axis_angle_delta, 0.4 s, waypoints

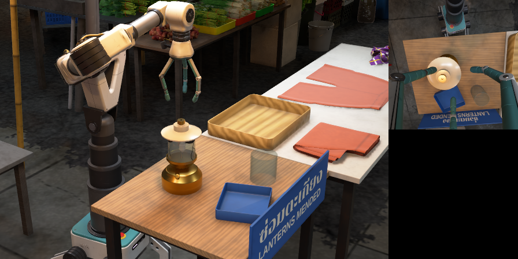R 434 -118 339, 0 1 -100, 68 73 0, 93, tips 0 -52 200, 46 27 200, -46 27 200. Base. Camera 1296 -1847 1092, -39 82 -42, 90 43 0

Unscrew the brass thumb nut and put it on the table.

position: 1.7 -4.3 -2.8; rotation: -0.01 0.00 -1.00 30.6; gripper: 5.7; thumb: 0.0 2.0 0.0; index: -1.7 -1.0 0.0; middle: 1.7 -1.0 0.0
base: 0.0 0.0 0.0
